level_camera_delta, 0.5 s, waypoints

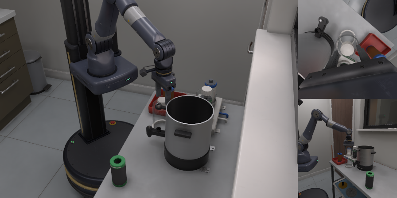R 48 782 1090, -1 100 -1, -53 0 85, 57. Base. Camera 957, -1 59 81, 100 1 0

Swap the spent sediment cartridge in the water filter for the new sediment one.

R499516500500500500500 B500500500
